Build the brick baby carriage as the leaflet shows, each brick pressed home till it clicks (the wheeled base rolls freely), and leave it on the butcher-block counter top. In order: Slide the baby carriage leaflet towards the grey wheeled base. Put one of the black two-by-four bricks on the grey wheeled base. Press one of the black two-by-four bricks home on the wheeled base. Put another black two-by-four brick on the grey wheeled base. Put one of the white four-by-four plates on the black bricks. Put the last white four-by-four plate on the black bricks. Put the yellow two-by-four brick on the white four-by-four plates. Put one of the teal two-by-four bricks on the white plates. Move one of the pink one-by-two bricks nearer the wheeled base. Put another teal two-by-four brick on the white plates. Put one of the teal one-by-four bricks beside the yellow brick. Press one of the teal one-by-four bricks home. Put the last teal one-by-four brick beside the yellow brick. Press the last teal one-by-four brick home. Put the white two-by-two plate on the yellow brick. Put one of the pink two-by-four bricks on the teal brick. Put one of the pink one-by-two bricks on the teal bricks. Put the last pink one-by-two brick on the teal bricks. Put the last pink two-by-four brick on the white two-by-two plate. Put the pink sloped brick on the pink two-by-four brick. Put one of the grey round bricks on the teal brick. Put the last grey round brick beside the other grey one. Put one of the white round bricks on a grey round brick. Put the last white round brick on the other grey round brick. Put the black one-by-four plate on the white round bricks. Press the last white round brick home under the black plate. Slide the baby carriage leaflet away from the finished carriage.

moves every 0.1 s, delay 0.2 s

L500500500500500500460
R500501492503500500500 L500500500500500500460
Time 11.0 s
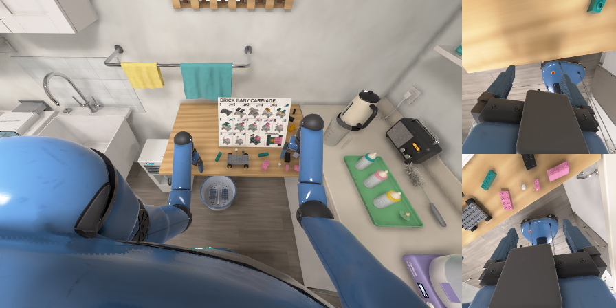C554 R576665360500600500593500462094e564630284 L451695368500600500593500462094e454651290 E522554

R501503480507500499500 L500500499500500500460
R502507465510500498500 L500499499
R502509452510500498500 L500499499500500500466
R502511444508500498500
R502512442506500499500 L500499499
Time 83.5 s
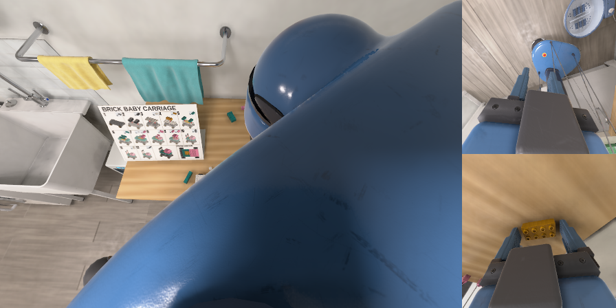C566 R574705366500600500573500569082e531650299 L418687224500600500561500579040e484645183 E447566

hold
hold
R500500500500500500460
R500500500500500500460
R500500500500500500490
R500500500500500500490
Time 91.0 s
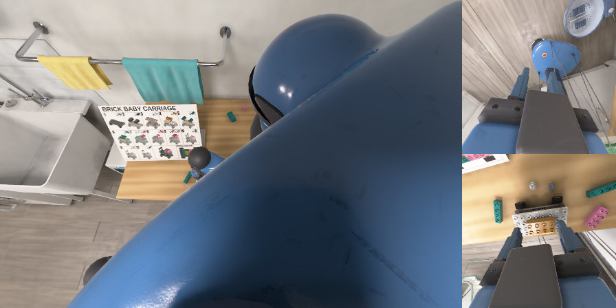C566 R475683303499600500600501502075e547647276 L418687225500600500561500579040e484645183 E447566

R514504553501469500500
R514504556502468500500
R515504558502467499500
R516505560502466498500
R516506560501465498500
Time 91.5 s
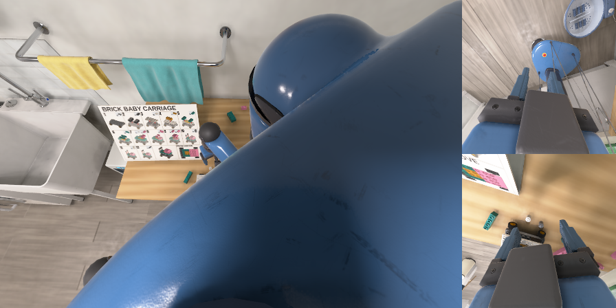C566 R483684329498600500586502552081e535649273 L418687225500600500561500579040e484645183 E447566

R516507560500465499500
R516508559500466499500
R516508559501466499500
R516508559501465499500
R515509559501465499500
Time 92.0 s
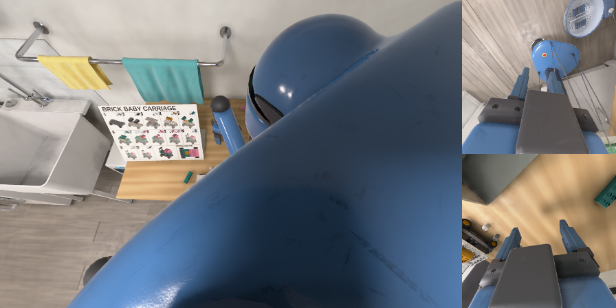C566 R492687362499600499536501593081e521651291 L418687224500600500561500579040e484645183 E447566

R515509558501466500500
R514509553501470500500
R511508544501475500500
R507510530501482500500
R504512516502490500500
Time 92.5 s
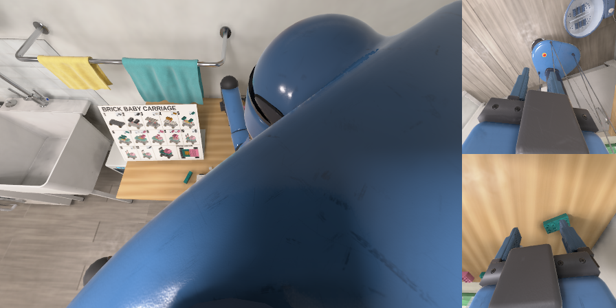C566 R501692393500600499474501596081e517646316 L418687224500600500561500579040e484645183 E447566

R502509507502496499500
R500503502
R499500500500500500500
hold
hold
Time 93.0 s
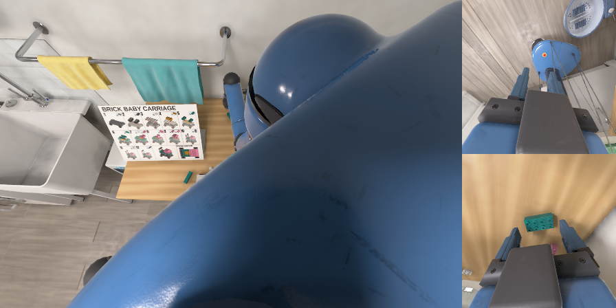C566 R503697402500600500456500590081e517643323 L418687225500600500561500579040e484645183 E447566

R499508500
R499515500
R500517500
R500514500500500500460
R500509499500500500460
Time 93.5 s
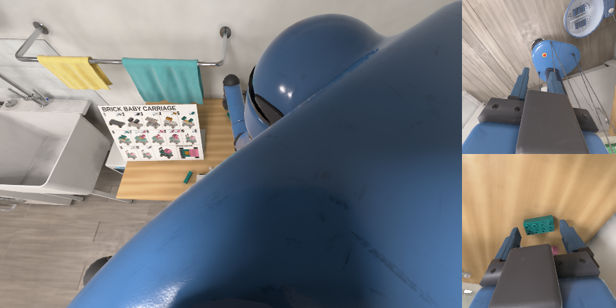C566 R503700402500600500457500590081e517643323 L418687224500600500561500579040e484645183 E447566

R500503500501500500460
hold
R500500500
R500500500500500500460
R500500500500500500490
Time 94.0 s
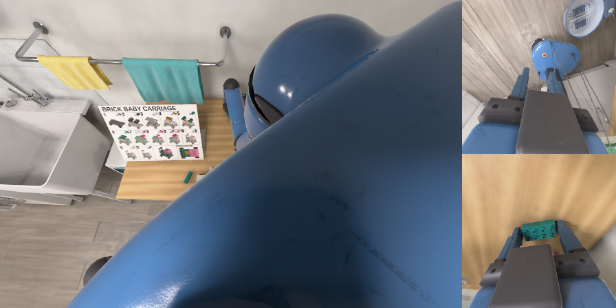C566 R503705402500600500457500590063e517643323 L418687224500600500561500579040e484645183 E447566

R500500500500500500490
R500500500500500500490
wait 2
R500486499
R500474496
R498475486500502500500
R496481472499504500500
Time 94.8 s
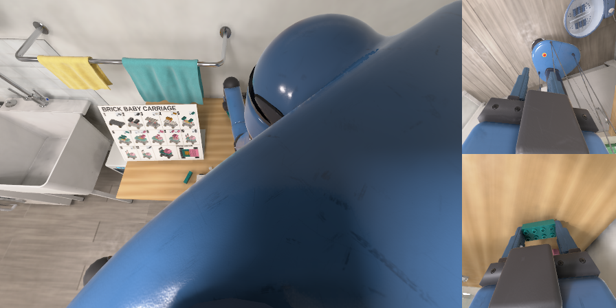C566 R503701401500600501457499590062e517643322 L418687224500600500561500579040e484645183 E447566

R494485456499506500500
R492487444499508500500
R491488438499509500500
R491488436499508500500
R491489436500508500500
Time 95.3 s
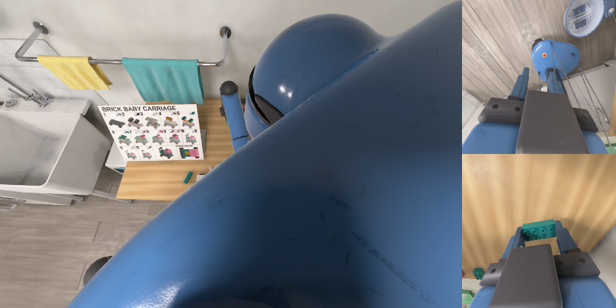C566 R500691380500600501466500594062e518648307 L418687224500600500561500579040e484645183 E447566

R491490437500509501500
R491490437500509501500
R491491436500509501500
R491492436499509501500
R491492436498509501500
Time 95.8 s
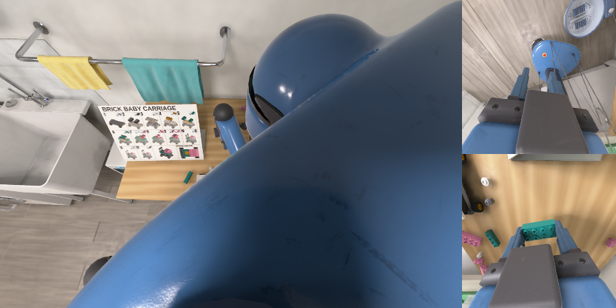C566 R494685346500600502482498598062e526651279 L418687224500600500561500579040e484645183 E447566

R491493436498509500500
R492494437498509500500
R493496445498507500500
R494498455498506500500
R496504471498504500500
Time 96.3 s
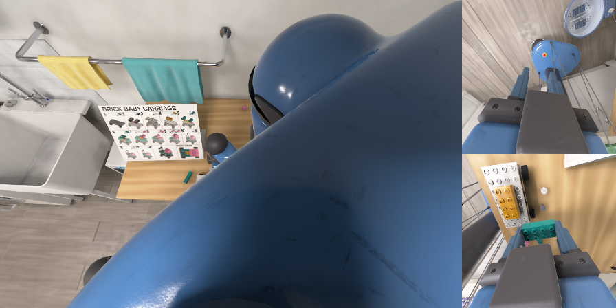C566 R489681312500600502499498600062e548645265 L418687225500600500561500579040e484645183 E447566

R498510484499502500500
R499508493
hold
hold
hold
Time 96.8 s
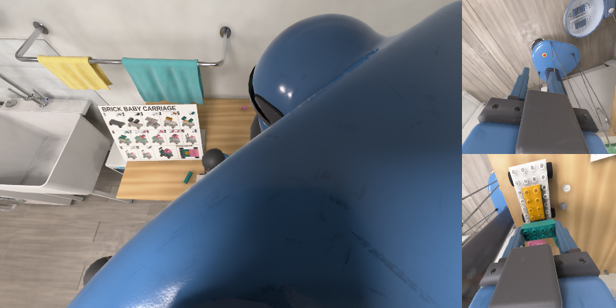C566 R487683300500600500504500600062e559642271 L418687224500600500561500579040e484645183 E447566

R500500500
hold
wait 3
R502506499500501500500
R503511499
R502512500
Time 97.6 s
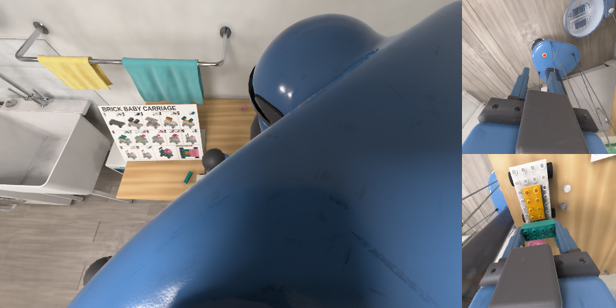C566 R487683300500600500504500600062e559642271 L418687224500600500561500579040e484645183 E447566

R500511500
R499507500
R499504500
R499502500
R500501500
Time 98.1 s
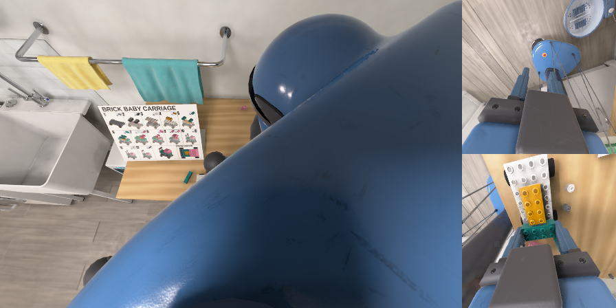C566 R488689300500600500505500600062e561641270 L418687224500600500561500579040e484645183 E447566

R500501500
R500503500
R500505500
R501508500
R501512500
